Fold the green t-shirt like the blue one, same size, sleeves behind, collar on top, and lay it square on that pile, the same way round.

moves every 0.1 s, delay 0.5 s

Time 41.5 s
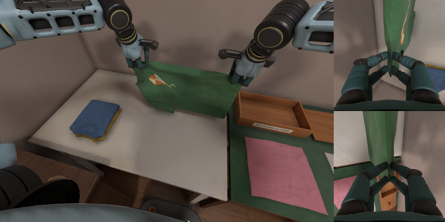C552 R563578348511590542525457587000t519492631i519508632m481509632r481492631e601513263 L477578372512590542476544413000t518509628i519492628m481491629r481508628e408524302 E514552

R495519480496500501500 L495519481497500501500
R495517482e508512502 L496517483497500501500
R496515485498500501500 L496514485497500501500
R498510490498500501500 L497509490
L499505494
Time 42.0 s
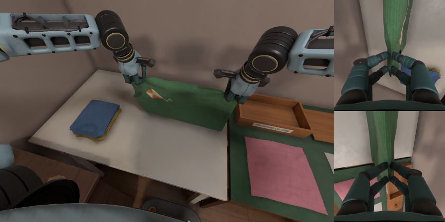C552 R561588337510592537525462589000t519492631i519508632m481509632r481492631e603515262 L474588362511592537475538411000t518509628i519493628m481491629r481508628e403529300 E514552

hold
L500500498
hold
hold
hold
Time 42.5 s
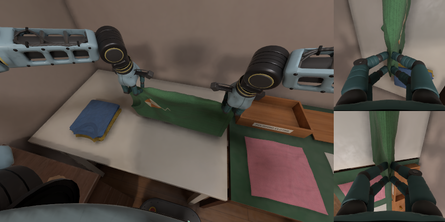C552 R559595332509594533526466590000t519492631i519508632m481509632r481492631e606518262 L472594356510594533475534410000t518509628i519493628m481491629r481508628e401531300 E514552

hold
hold
hold
hold
hold
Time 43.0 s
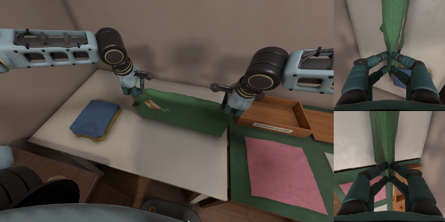C552 R559595331509594532526466591000t519492631i519508632m481509632r481492631e606518262 L472595356510594533475534409000t518509628i519493628m481491629r481508628e401531300 E514552

hold
hold
hold
R499503494 L499503495500500501500
R498508490 L498508491499500501500e498506501
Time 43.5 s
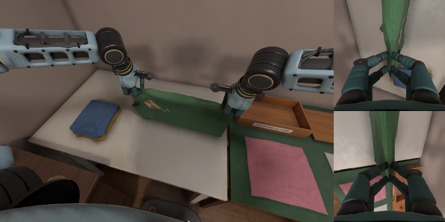C552 R559595331509594532526466591000t519492631i519508632m481509632r481492631e606518262 L472595356510594533475534409000t518509628i519493628m481491629r481508628e401531300 E514552

R497512486499500500500 L497512487e495511500
R496515484498500500500 L497514485498500501500e493512499
R496516483497500501500 L496516483497500501500
R495518481497500501500 L495518481497500501500
R495519480496500501500 L495520479497500501500
